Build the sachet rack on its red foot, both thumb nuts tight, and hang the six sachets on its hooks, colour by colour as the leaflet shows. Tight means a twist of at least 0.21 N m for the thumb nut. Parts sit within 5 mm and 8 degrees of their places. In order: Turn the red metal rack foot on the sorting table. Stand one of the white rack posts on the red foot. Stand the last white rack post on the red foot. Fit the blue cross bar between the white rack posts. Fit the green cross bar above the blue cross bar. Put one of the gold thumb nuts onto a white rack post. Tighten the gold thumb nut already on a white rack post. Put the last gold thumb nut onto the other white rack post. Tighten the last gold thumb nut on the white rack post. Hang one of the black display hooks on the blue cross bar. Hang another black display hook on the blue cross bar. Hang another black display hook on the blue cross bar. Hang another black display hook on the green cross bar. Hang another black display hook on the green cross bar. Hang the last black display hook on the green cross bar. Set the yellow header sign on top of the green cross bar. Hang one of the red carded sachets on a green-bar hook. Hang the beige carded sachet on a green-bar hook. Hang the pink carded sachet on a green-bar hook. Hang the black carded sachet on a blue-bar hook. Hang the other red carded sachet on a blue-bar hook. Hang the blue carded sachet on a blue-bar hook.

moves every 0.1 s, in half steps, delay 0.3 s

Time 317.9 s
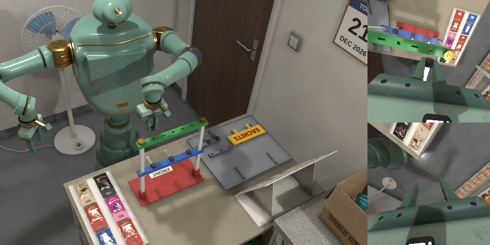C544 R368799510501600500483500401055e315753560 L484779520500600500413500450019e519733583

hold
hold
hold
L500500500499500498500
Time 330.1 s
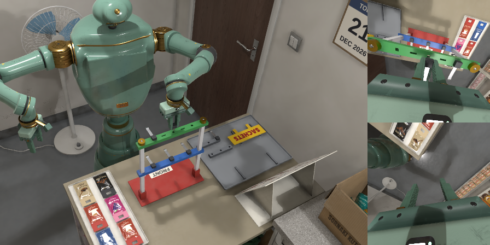C544 R368798510501600500483500401055e315754560 L505780528501600499414500450019e536735593

L500510500
L501510502496500497500
L501510502
L500510500
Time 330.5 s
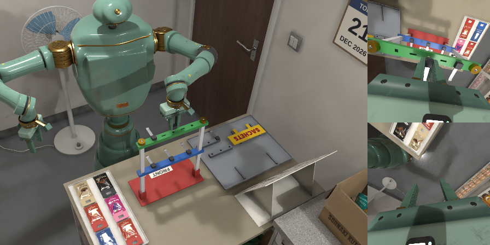C544 R368799510501600500483500401055e315754560 L505782528501600498414500450019e537736593

L498510501
L498510501
L499514503
L500500500
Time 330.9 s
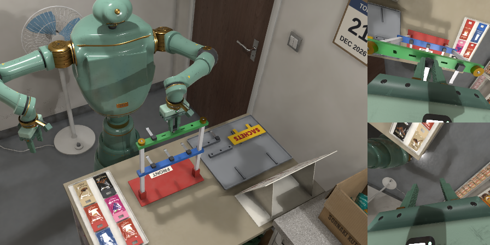C544 R368798510501600500483500401055e315754560 L506784528502600497414500450019e537737593

hold
hold
L499500503
hold
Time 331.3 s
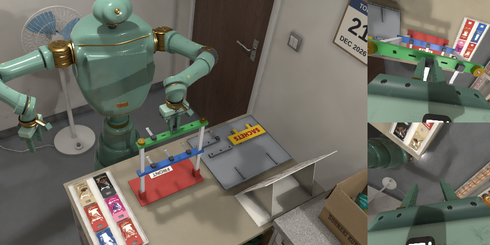C544 R368799510501600500483500401055e315754560 L505784528502600496414500450019e538738593

hold
hold
L501502502
L501504502
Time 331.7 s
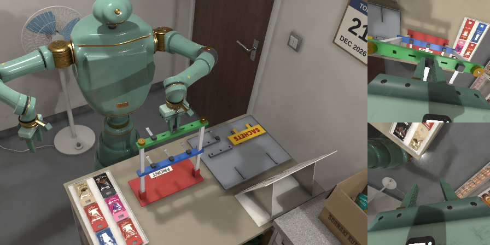C544 R368798510501600500483500401055e315754560 L505784528502600497414500450019e537738593

L501506502
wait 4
L502506499
hold
hold
L498506501
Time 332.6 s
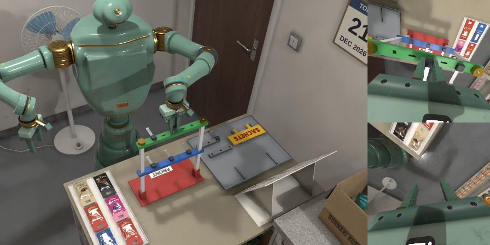C544 R368799510501600500483500401055e315754560 L505784528502600496414500450019e538738593

L496506502
L497506504
L500506504
hold
L503506501
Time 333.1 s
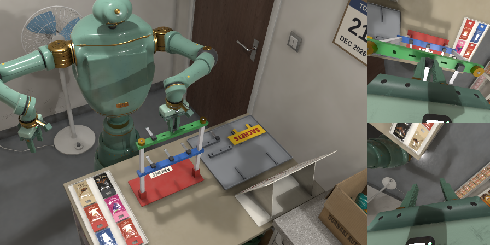C544 R368798510501600500483500401055e315754560 L505784528502600496414500450019e537738593

hold
L503500501
L502502504500500500500
L502504504
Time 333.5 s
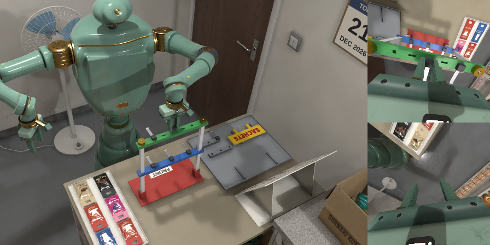C544 R368799510501600500483500401055e315754560 L505785529502600497414500450019e538738593

L501508502
L501508502500500500500
L501508502
L501508502
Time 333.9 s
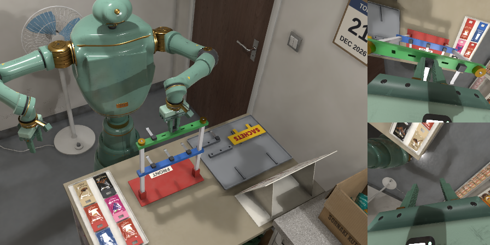C544 R367799510501600500483500401055e315754560 L505786529501600497414500450019e538739593

L501508502
L498508501501500502500
L500508500
L500510500
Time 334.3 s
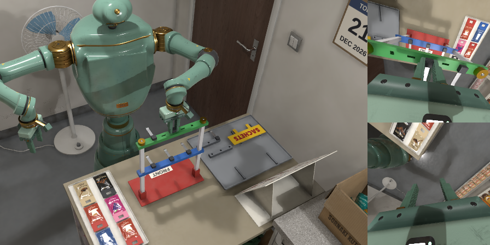C544 R368799510501600500483500401055e315754560 L505787529501600497414499450019e539740593

L500512500
hold
L501510502
hold
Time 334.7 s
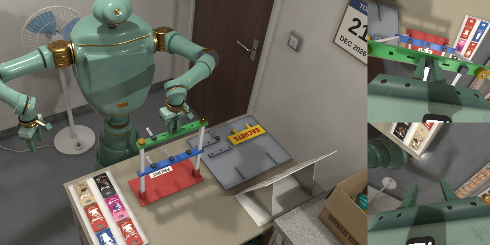C544 R367798510501600500483500401055e315754560 L505788529501600497414499450019e539740593

L500508500503500501500
hold
L502500499498500501500
L502500499497500499500
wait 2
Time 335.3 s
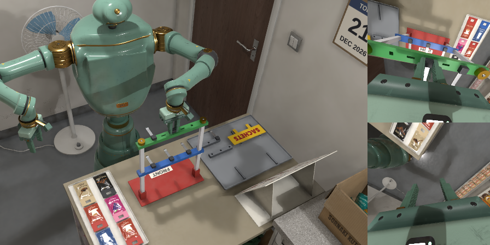C544 R368798510501600500483500401055e315754560 L505788529500600498414499450019e538740593

hold
L501500502500500500515
L501500502500500500513
hold
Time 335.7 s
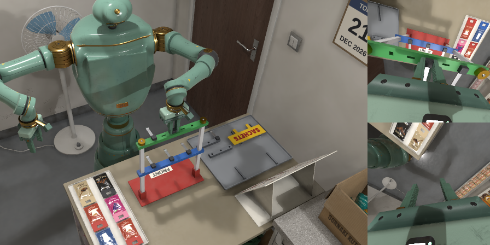C544 R368798510501600500483500401055e315754560 L505788529501600497413499450019e538740593

hold
L498496501
L499484503
L499468503
L503452505499500503500
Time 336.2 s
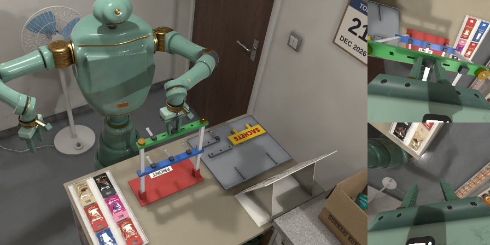C544 R368798510501600500483500401055e315754560 L505788529501600497414499450032e539740593

L507446514497502508504
L524458540495510522500
L539478566491516536500
L554498583487516542500
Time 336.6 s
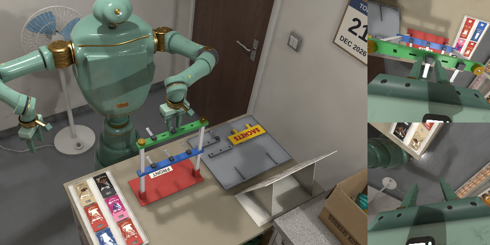C544 R368799510501600500483500401055e315754560 L505782529500600497413498450032e538737594

L559514589486512540500
L560534586485504529500
L558550583486498520500
L558562578486492512500
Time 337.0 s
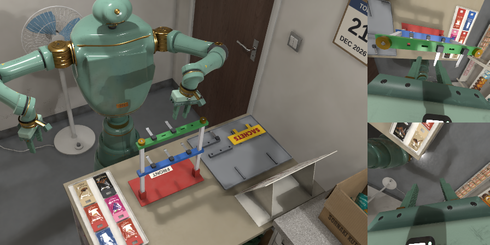C544 R368799510501600500483500401055e315754560 L512777541478597491412477458036e553741609

L559570576486488507500
L558574574486486503500
L558576572487484500500
L556578568487484497500
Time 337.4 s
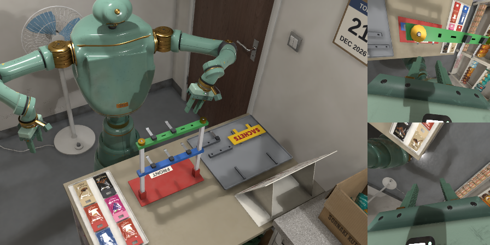C544 R368799510501600500483500401055e315754560 L524786558464591479417458462036e565754636

L555580567486484494500
L555584567488486490500
L554586565491488487500
L553590563492488484500
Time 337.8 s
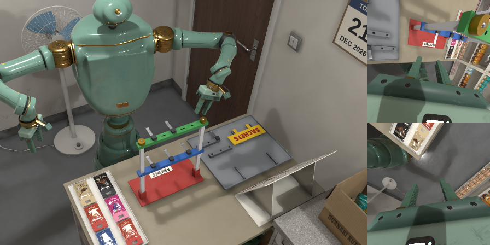C544 R368798510501600500483500401055e315754560 L536802573467588466422454457036e566758662

L551594559494490478500e484490548
L551598558497492475500e488498530
L549598554498494470500e494502514
L546602553503496465500e502506499
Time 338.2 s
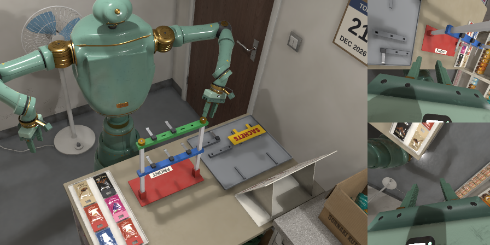C544 R368798510501600500483500401055e315754560 L547820587478588457422458454036e562753680

L544602550504498462500e507514488
L544600545504498462500e508522476
L540594541504498467500
L531582527503498474500
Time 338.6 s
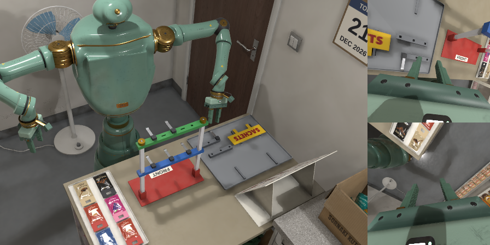C544 R368798510501600500483500401055e315754560 L558841599499590456417475451036e560754684

L521568512502498481500
L513554500
L506538495500498496500
L505518496
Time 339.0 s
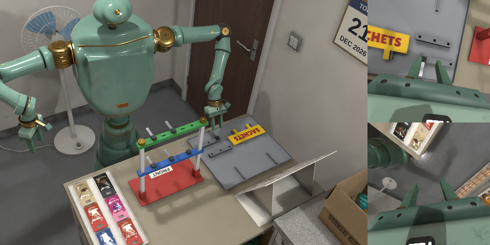C544 R368798510501600500483500401055e315754560 L565861608519589459413496450036e563759678

hold
L500498500
hold
L500502500
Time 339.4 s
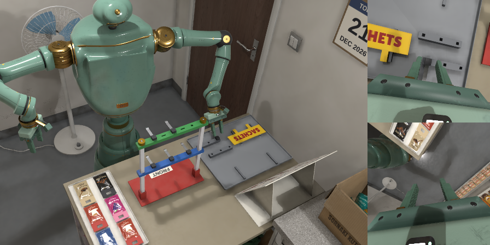C544 R368798510501600500483500401055e315754560 L567869607523588459414500450036e564764672

L501508497
L502514495500498500500
L502518495
L500518496e503510479
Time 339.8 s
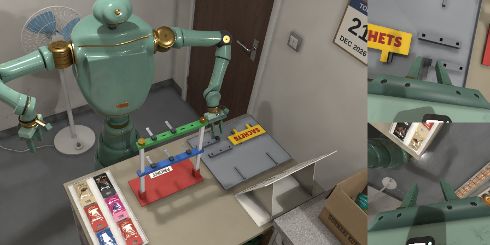C544 R368798510501600500483500401055e315754560 L567869607524588459414500450036e564764672

L500516496
L502514495
L502516499
L501512497
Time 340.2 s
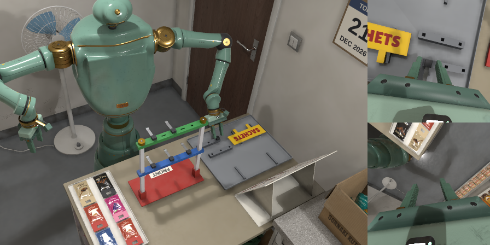C544 R368798510501600500483500401055e315754560 L568873606524588460414500449036e564766669

hold
hold
L500500500500500500464
hold
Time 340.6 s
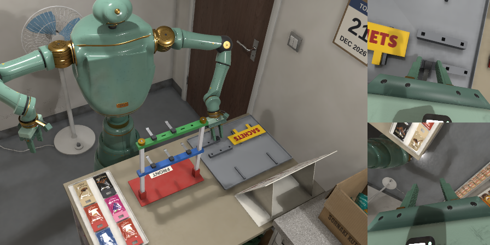C544 R368799510501600500483500401055e315754560 L568876605524588460414500449036e565768666

hold
hold
hold
L498490501
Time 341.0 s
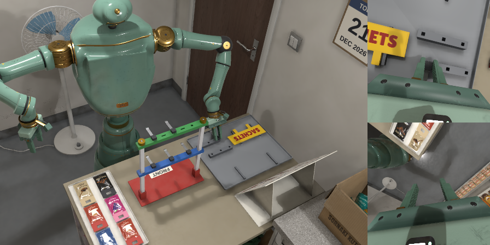C544 R368798510501600500483500401055e315754560 L568876605524588460414500449019e565768666

L498478501
L501466502
L501456502
L501454502
L500458500
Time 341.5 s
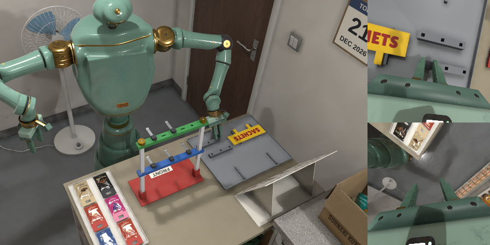C544 R368798510501600500483500401055e315754560 L568874605524588460414500449019e565767667

L499470498
hold
hold
hold
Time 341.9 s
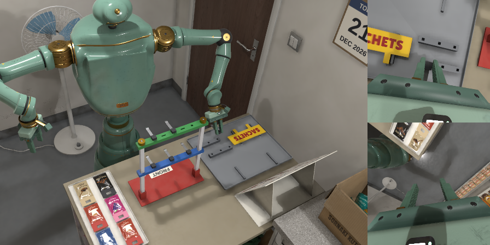C544 R368798510501600500483500401055e315754560 L568865606524588460414500449019e564762673

L501500502
hold
L498490496500498500500
L492474488498496501500
L482450478496494502500
L475428468496492502500
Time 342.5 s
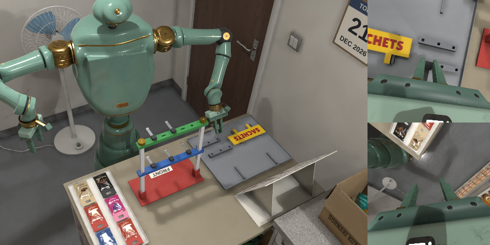C544 R368798510501600500483500401055e315754560 L568864605524588459414500449019e564761674

L468412458495490504500
L463400451494488505500
L461396448495490504500
L460398446497492504500
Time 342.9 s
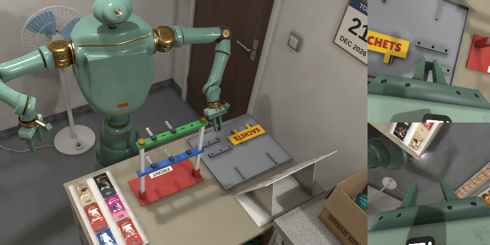C544 R368798510501600500483500401055e315754560 L565854601525588459416498445019e563759676

L456398442497494504500
L455400440497496504500
L454402438500498504500
L451402437
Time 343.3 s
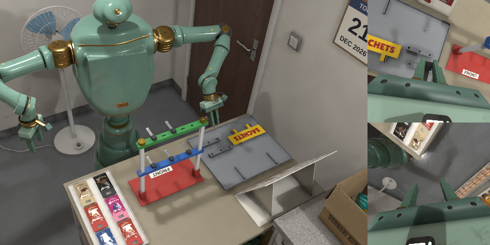C544 R368798510501600500483500401055e315754560 L557834590525587458421494439019e563757676

L450404435502500504500e515488412
L450406435502502504500e509482409
L450404433503504501500e503472401
L448410434504504503500e497466399
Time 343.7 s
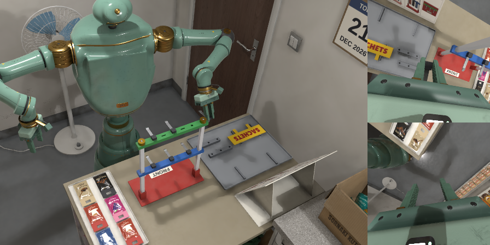C544 R368798510501600500483500401055e315754560 L548813578524587458422491438019e566758665

L447412433504506500500
L446416431505508497500
L445420429506512495500
L447434433510516493500
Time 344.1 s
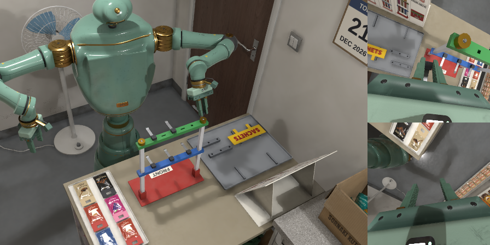C544 R368798510501600500483500401055e315754560 L537794564521589459421491439019e567752644

L462460436507514492500
L484492441505510496500
L503514452501506497500
L512522465
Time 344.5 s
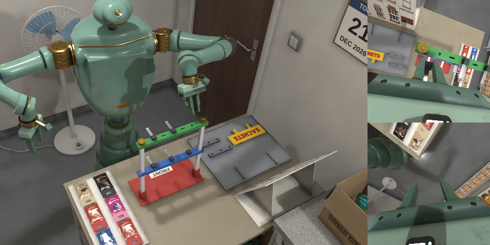C544 R368798510501600500483500401055e315755560 L526778549521591463416497446019e560742623

L512518483
L506508495
hold
hold
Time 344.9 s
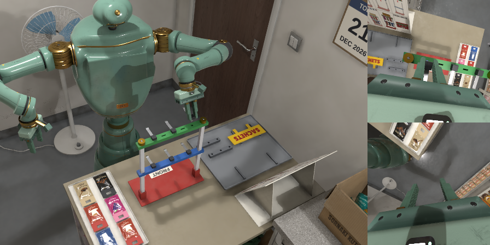C544 R368799509501600500483500401055e315755560 L525778538521591464413500450019e556742614

hold
hold
hold
L501500502
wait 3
L499502503
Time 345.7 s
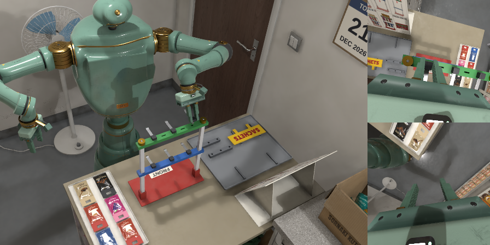C544 R368798510501600500483500401055e315755560 L526779537521591464413500450019e556744614

L499506503497500499500
L499508503495500498500
L501508502
L500510500497500499500
L498512501
L498512501
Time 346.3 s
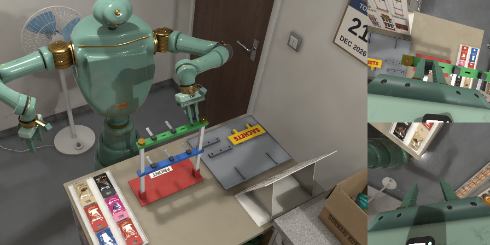C544 R368798510501600500483500401055e315755560 L526781538522590462413500450019e557745614

L501510502
L501510502
L501512502
L500512500
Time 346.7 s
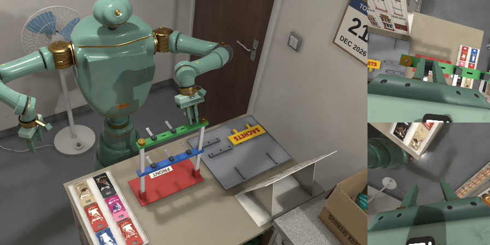C544 R368798510501600500483500401055e315755560 L526783537522589461413500450019e557746615

L500510500
L500510500
L501510502
hold
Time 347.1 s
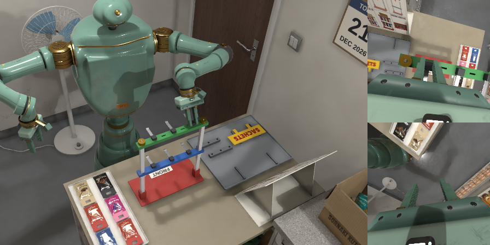C544 R368798510501600500483500401055e315755560 L526786538522589461413500450019e557747615

L500500500
hold
hold
hold
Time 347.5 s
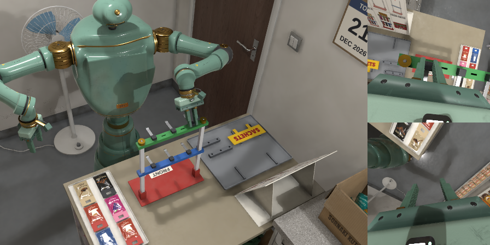C544 R367798510501600500483500401055e315755560 L526787538522589461413500450019e558748615

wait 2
L501500502500500500514
L501500502500500500513
hold
L500498500
